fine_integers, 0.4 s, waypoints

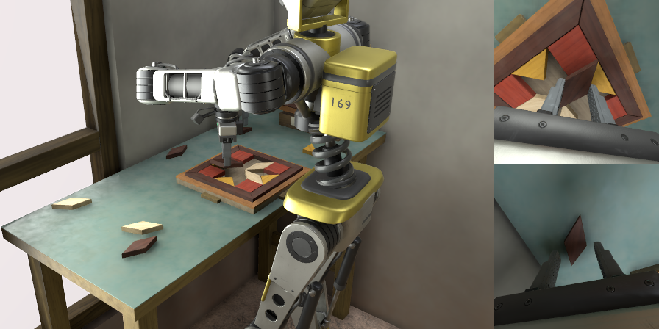R 491 -364 51, -1 1 -100, -97 23 1, 54. L 337 -71 63, -1 1 -100, 63 -77 -1, 38. Base. Camera -510 1144 782, 48 -75 -45, -84 -54 1
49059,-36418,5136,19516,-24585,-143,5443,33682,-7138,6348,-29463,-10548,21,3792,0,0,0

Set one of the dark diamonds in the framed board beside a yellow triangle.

49217,-36567,5064,19514,-24582,-100,5443,33622,-7539,6236,-29566,-10579,7,2798,-16,4,0
